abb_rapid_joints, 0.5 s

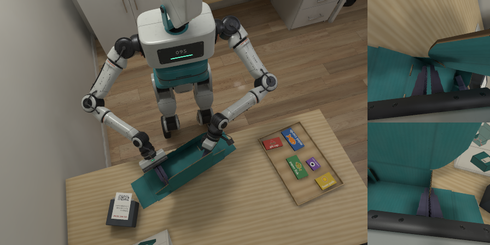R joints 46 48 -66 99 -151 38 42, 624 -182 29, 74 29 -60, 37 -93 0, 2. L joints 58 28 -74 97 -136 57 119, 564 2 30, 49 -41 -77, 59 -49 64, 10. Torso joints 348. Base. Camera 865 -61 1174, -43 1 -90, 18 98 -7
T_ROB_R: MoveAbsJ [46.2,48.2,-66.1,98.8,-151.3,38.3,41.7], vmax, fine, tool0;
T_ROB_R: g_MoveTo 2.4;
T_ROB_L: MoveAbsJ [57.8,28.0,-74.4,96.6,-135.9,56.7,119.3], vmax, fine, tool0;
T_ROB_L: g_MoveTo 10.0;
Set_torso [348.3];
Set_base [0.0,0.0,0.0];

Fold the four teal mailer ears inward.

T_ROB_R: MoveAbsJ [46.2,48.6,-66.4,98.8,-150.9,37.6,41.2], vmax, fine, tool0;
T_ROB_R: g_MoveTo 0.4;
T_ROB_L: MoveAbsJ [58.7,38.8,-76.9,104.0,-123.1,50.4,102.6], vmax, fine, tool0;
T_ROB_L: g_MoveTo 10.4;
Set_base [0.2,-0.1,0.0];
